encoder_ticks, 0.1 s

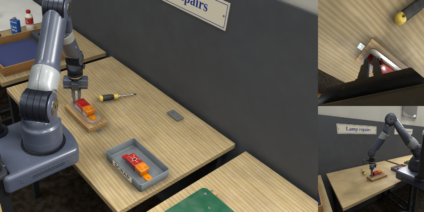R joints -43 49 97 0 34 168, 367 290 68, 0 0 -100, 82 -57 0, 13. Torso joints 589. Base. Camera -383 -1091 1136, 56 60 -57, 76 -64 8
1555,2604,3148,2049,2435,3963,13,589,0,0,2048

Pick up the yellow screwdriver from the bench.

1555,2582,3147,2049,2459,3952,13,589,0,0,2048
